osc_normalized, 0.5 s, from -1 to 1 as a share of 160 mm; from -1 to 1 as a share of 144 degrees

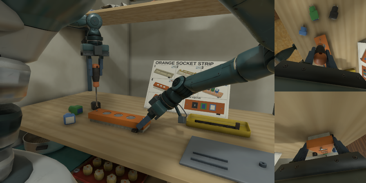R 467 -118 30, 14 66 -74, -98 20 0, 78. L 516 114 213, 0 2 -100, 72 -69 -1, 33. Base. Camera -140 -244 281, 95 24 -20, 25 -97 1

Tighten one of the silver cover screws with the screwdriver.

[0.000, 0.000, 0.000, 0.000, 0.000, 0.000, -0.23, 0.007, 0.002, 0.000, 0.003, -0.004, 0.428, 1.00, 0.000, 0.000, 0.000]
